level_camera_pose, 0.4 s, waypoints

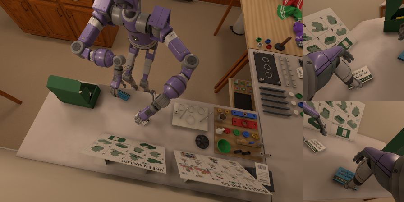R -171 936 499, 18 97 -15, -49 -4 -87, 78, tips 15 0 125, 21 93 126, 4 94 126, -13 94 122. L -17 938 319, -18 97 14, 74 4 67, 78, tips 15 0 124, 21 -93 126, 4 -93 126, -13 -94 121. Base. Camera 1826, 5 91 42, 100 -5 0
R457734375518597485451496413078t500500500i500500500m500500500r500500500 L496734330482597514574504567078t500500500i500500500m500500500r500500500 B500500500

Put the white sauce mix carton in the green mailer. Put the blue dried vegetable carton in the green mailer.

R458747375518597485450496414078r500501500 L496747330482597514574504568079r500501500
